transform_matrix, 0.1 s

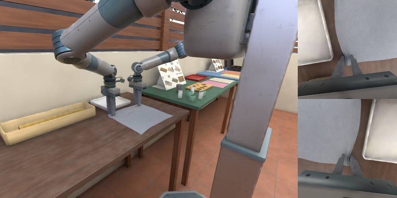R 584 -155 13, -3 0 -100, 100 -1 -3, 23. L 585 73 13, -3 0 -100, -100 0 3, 24. Base. Camera -155 619 430, 60 -73 -33, -76 -65 4
right matrix: 0.009 1.000 -0.029 0.584 1.000 -0.009 0.002 -0.155 0.001 -0.029 -1.000 0.013; gripper: 0.023
left matrix: -0.004 -1.000 -0.030 0.585 -1.000 0.004 0.003 0.073 -0.003 0.030 -1.000 0.013; gripper: 0.024
base: 0.000 0.000 0.000

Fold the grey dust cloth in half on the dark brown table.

right matrix: 0.009 1.000 -0.029 0.576 1.000 -0.008 0.002 -0.156 0.001 -0.029 -1.000 0.010; gripper: 0.015
left matrix: -0.004 -1.000 -0.029 0.577 -1.000 0.004 0.003 0.073 -0.003 0.029 -1.000 0.010; gripper: 0.015
